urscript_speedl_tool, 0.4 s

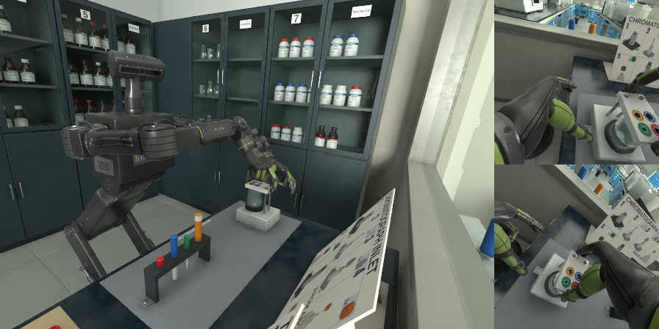R 68 313 805, 2 100 3, 84 0 -54, 89, tips 16 -4 125, 24 101 126, 6 99 125, -10 43 56, -22 42 51. L 145 355 891, -16 70 -70, -98 0 22, 96, tips 15 12 123, 24 -106 124, 6 -106 125, -10 -40 66, -21 -39 60. Base. Camera 1310, 2 29 96, 100 -7 0

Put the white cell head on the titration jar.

speedl(in_tool([-0.002, -0.001, 0.013, 0.00, 0.00, 0.00]), a=5) # right
rq_move(58) # right
set_thumb([-0.002, -0.031, -0.005]) # right
set_index([0.000, 0.013, -0.005]) # right
set_middle([0.000, 0.019, -0.002]) # right
set_ring([0.000, 0.000, 0.000]) # right
set_little([0.000, 0.000, 0.000]) # right
speedl(in_tool([0.000, 0.000, 0.000, 0.00, 0.00, 0.00]), a=5) # left
rq_move(0) # left
set_thumb([0.000, 0.000, 0.000]) # left
set_index([0.000, 0.000, 0.000]) # left
set_middle([0.000, 0.000, 0.000]) # left
set_ring([0.000, 0.000, 0.000]) # left
set_little([0.000, 0.000, 0.000]) # left
set_base([0.000, 0.000, 0.000])
